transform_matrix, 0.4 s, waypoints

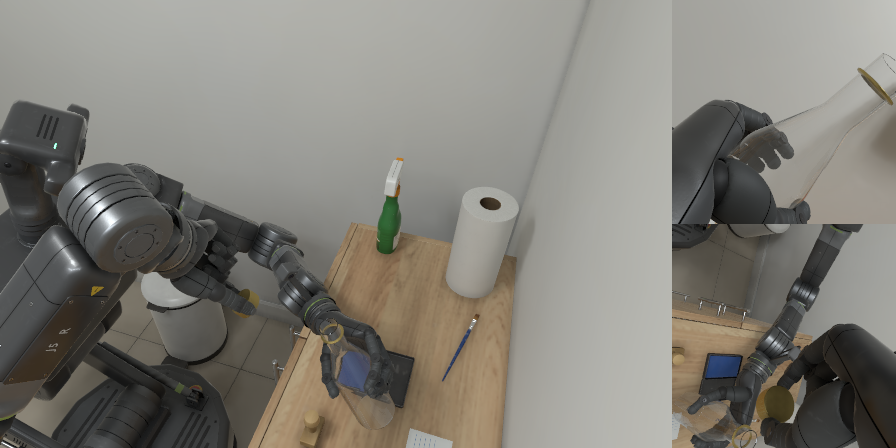R 511 -98 1195, 60 20 -77, -70 60 -39, 16, tips 15 25 124, 15 67 125, 7 45 62, -10 42 56, -22 41 51. L 649 -60 1006, 28 -95 -11, -91 -22 -36, 39, tips 15 -18 123, 21 -73 124, 4 -72 124, -13 -75 121, -28 -82 109. Camera 744 -426 1666, -23 71 -67, 95 31 0
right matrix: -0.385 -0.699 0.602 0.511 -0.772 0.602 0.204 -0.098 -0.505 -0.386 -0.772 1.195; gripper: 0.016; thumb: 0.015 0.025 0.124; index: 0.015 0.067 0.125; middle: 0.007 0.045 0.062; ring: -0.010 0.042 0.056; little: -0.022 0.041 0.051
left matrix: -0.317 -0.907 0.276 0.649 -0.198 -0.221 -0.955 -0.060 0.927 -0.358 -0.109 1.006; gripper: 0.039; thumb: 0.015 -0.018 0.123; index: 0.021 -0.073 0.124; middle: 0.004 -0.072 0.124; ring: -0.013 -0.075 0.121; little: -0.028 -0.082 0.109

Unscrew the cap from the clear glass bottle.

right matrix: -0.385 -0.699 0.603 0.510 -0.772 0.602 0.204 -0.098 -0.505 -0.387 -0.772 1.195; gripper: 0.001; thumb: 0.015 0.039 0.120; index: 0.017 0.053 0.121; little: -0.021 0.041 0.051
left matrix: -0.030 -0.963 0.266 0.669 -0.105 -0.262 -0.959 -0.045 0.994 -0.056 -0.094 0.960; gripper: 0.025; thumb: 0.016 -0.049 0.116; index: 0.020 -0.055 0.120; middle: 0.004 -0.060 0.120; ring: -0.012 -0.071 0.120; little: -0.029 -0.080 0.109
